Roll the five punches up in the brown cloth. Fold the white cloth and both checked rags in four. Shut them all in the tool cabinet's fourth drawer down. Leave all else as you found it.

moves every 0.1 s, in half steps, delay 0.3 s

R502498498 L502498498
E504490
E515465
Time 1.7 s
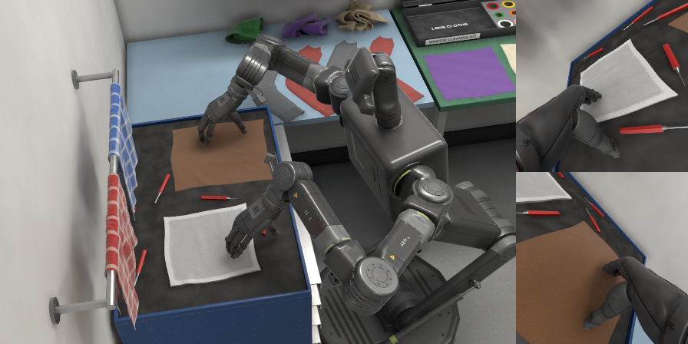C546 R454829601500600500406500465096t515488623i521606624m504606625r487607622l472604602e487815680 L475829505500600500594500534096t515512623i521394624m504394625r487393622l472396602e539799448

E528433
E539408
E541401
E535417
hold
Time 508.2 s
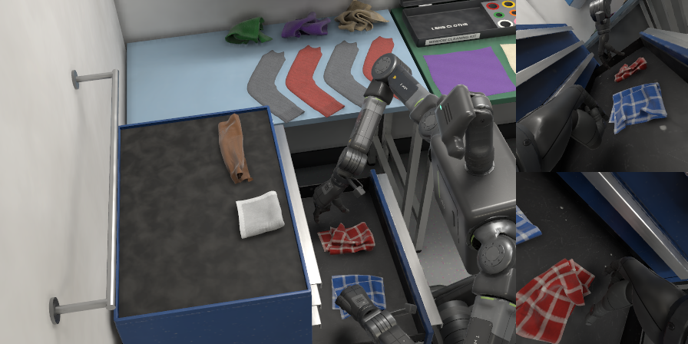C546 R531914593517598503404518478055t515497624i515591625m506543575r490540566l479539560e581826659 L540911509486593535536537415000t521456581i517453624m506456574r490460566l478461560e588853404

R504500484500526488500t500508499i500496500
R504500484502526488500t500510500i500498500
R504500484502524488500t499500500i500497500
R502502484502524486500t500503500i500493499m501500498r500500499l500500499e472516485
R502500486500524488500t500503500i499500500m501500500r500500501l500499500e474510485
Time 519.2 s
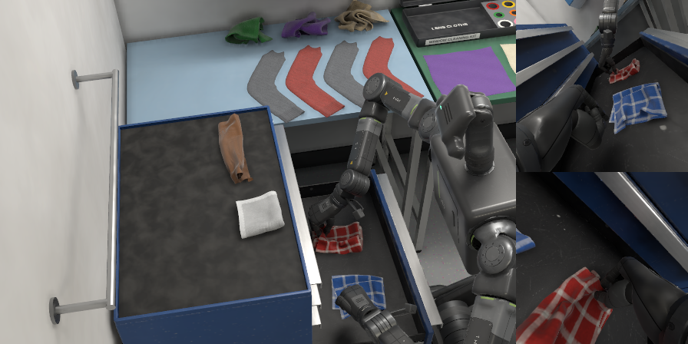C546 R523925584498600500402498479000t515537625i517552626m506545563r490543556l478542551e575839654 L540911509486593535536537415000t521456581i517453624m506456574r490460566l478461560e588853405

R500498500500500502500
R498498500500500504500t501510496i501491496m500499503r499499502l500499501
R496496500500500506500t500498499i499506500m500498507r500498505l500499503
R496496498498500506500t500489500i498515500m500499507r500496507l501497506
R496496498498500506500t501487500i499517500m500500505r500498507l501498507
R496498498498500506500i499512500
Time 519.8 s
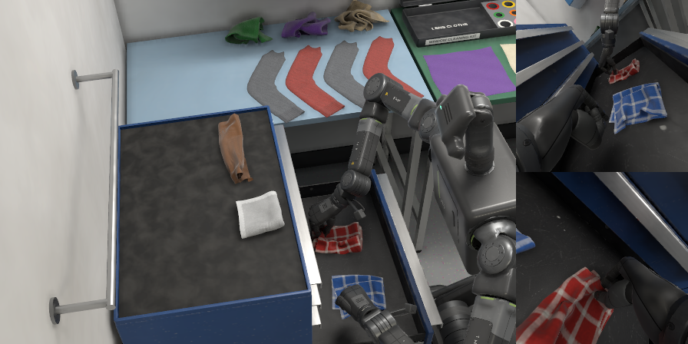C546 R522926584496600499403495478000t515537625i516552626m506544564r490543557l478541552e575839654 L540911509486593535536537415000t521456581i517453624m506456574r490460566l478461560e588853405

R496496500500500508500t500496500i500504500m500500502r500500502
R496496498498500508500m500500502r500500502
R494496498498500506500m500500502
R494496500498500506500m500500502e496498498
R496498500500500506500
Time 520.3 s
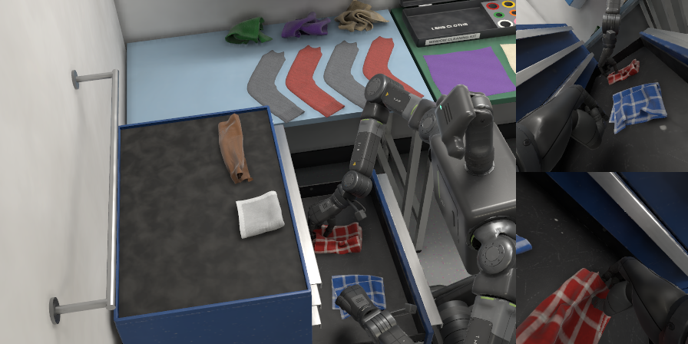C546 R521925584490599498403490478016t515525625i515569626m507544572r490540565l479539559e576840654 L540911509486593535536537415000t521456581i517453624m506456574r490460566l478461560e588853405

R496496500500500506500
R498498498
R498498498498502502500
hold
R500498500500500502500
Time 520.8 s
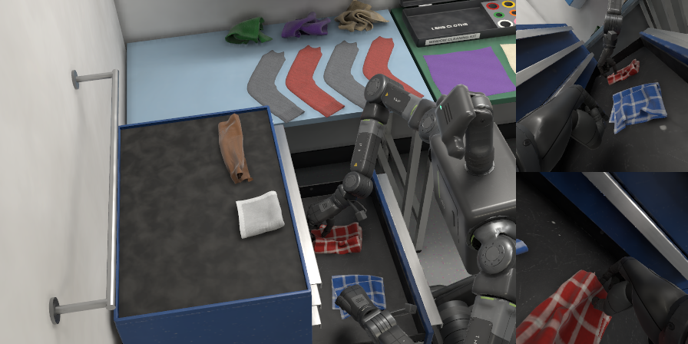C546 R520925584485599497404485478016t515525625i515568626m507543574r490540566l479539559e576840654 L540911509486593535536537415000t521456581i517453624m506456574r490460566l478461560e588853405

hold
hold
R498496498500500504500
R494496498498500506500
R486496498498500512500
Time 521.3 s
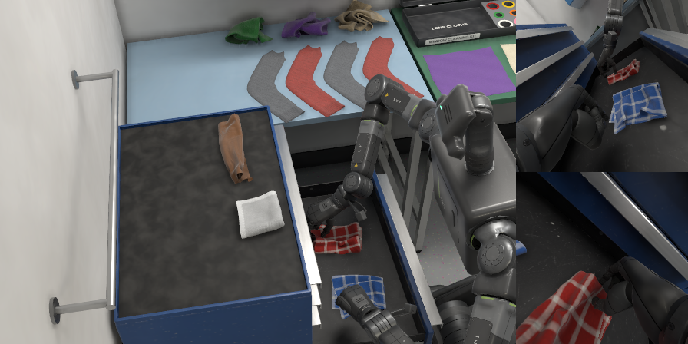C546 R519925584484599497404484478016t515525625i515568626m507543574r490540566l479539559e576840653 L540911509486593535536537415000t521456581i517453624m506456574r490460566l478461560e588853405

R482494500496500514500
R486486502496498512500
R494480504498496508500
R502476506500496504500
R506476506500496500500
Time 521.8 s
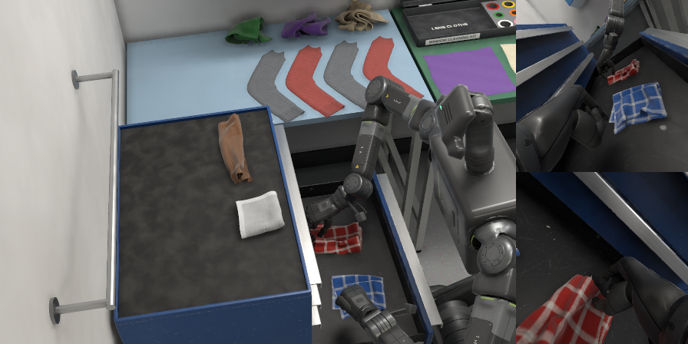C546 R516924583477597495405476479016t515525625i515568626m507543574r490540566l479539559e577842653 L540911509486593535536537415000t521456581i517453624m506456574r490460566l478461560e588853405

R508476506500496498500
R510476506502494496500
R512478508502494494500
R512480510502492494500
R514482514504492492500
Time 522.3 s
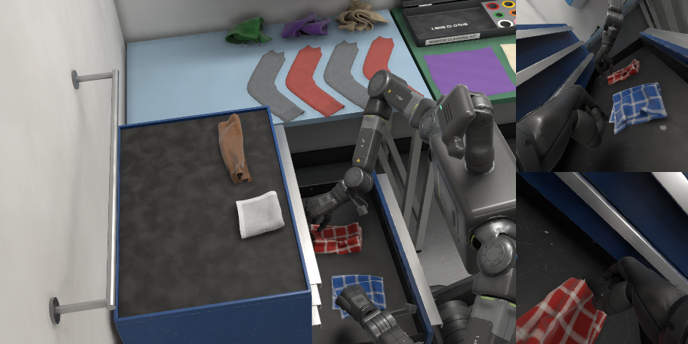C546 R517919585476597494406475475016t515525625i515568626m507543574r490540566l479539559e579838655 L540911509486593535536537415000t521456581i517453624m506456574r490460566l478461560e588853405

R514484514504492490500
R514486516504492490500
R514486516504490490500
R514484514504490490500
R514484514504490490500
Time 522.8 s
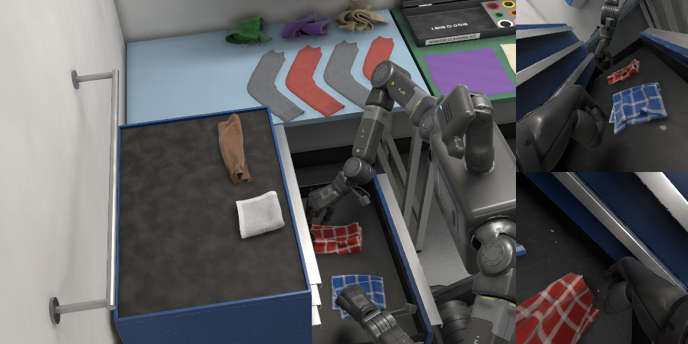C546 R520915588482598495407482469016t515525625i515568626m507543574r490540566l479539559e581831658 L540911509486593535536537415000t521456581i517453624m506456574r490460566l478461560e588853405

R514486514504492490500
R514486516504492490500
R514486514504490490500
R514486514504490490500
R512488512504492492500
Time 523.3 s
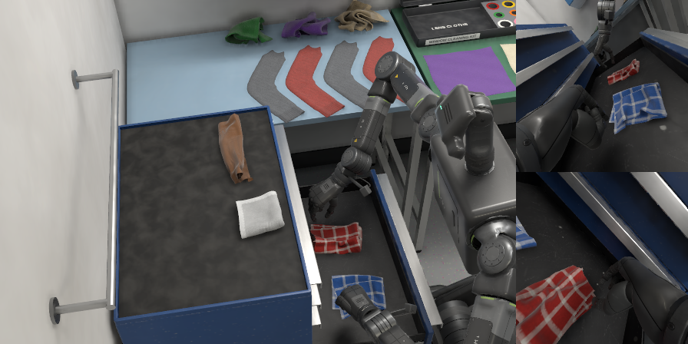C546 R524912592491600497408491461016t515525625i515568626m507543574r490540566l479539559e584824660 L540911509486593535536537415000t521456581i517453624m506456574r490460566l478461560e588853405

R510488510504494492500
R508490508502494494500
R506492506502496496500
hold
hold
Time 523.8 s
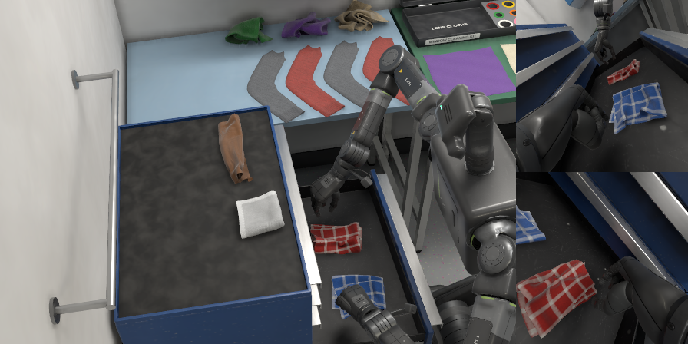C546 R527909595499600500411499455016t515525625i515568626m507543574r490540566l479539559e587820661 L540911509486593535536537415000t521456581i517453624m506456574r490460566l478461560e588853405

hold
R506504496500504500500t500498500i500502500
R510508494500508500500t500493500i500508500
R514516490500512500500t500489500i500511500
R516520488500516500500
R518524484500518500500
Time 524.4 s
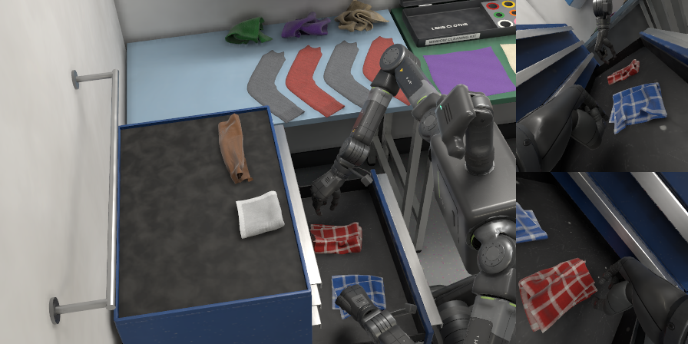C546 R528909595500600500411500455018t515524625i515570626m507543574r490540566l479539559e588819661 L540911509486593535536537415000t521456581i517453624m506456574r490460566l478461560e588853405

R518522484500520500500
R518522486500520500500
R518522486500520500500
R518522488500516500500
R516518488500514500500
